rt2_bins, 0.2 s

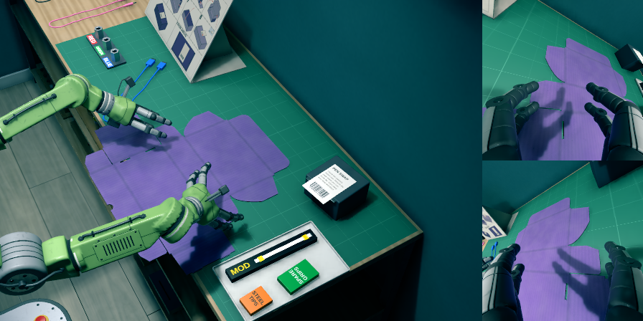R 644 -156 870, 67 46 -58, 13 -84 -53, 126, tips 18 -74 147, 18 74 147, -18 79 145, -18 -74 147. L 631 159 855, 75 -28 -60, 1 -90 43, 73, tips 18 44 147, 18 -45 147, -18 -47 146, -18 46 147. Base. Camera 205 -1008 2033, 35 58 -73, 86 -51 0

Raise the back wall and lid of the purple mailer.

0 153 115 137 184 125 115 0 128 128 128 128 128 128 128 126 129 128 128 128 108 104 128 127 105 80 126 128 127 128 128 128 128 128 130 128 128 126 128 128 128 128
